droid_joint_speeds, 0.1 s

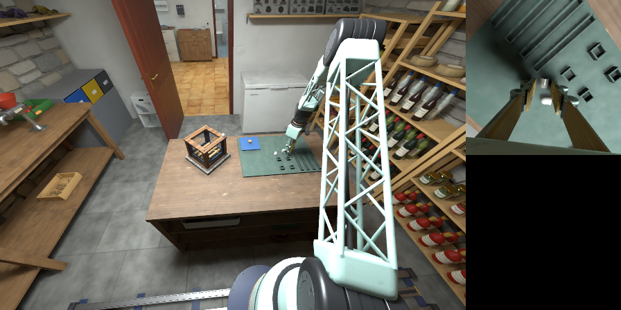R joints 19 60 89 0 31 120, 850 -281 878, 0 0 -100, -66 75 0, 38. Torso joints 277. Base. Head -5 47. Camera 61 203 1707, 68 -5 -73, -8 -100 0

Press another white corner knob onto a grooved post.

[0.00, 0.00, -0.01, 0.00, 0.02, 0.00, 0.79, 0.000, 0.000, 0.000, 0.00, 0.00, 0.00]
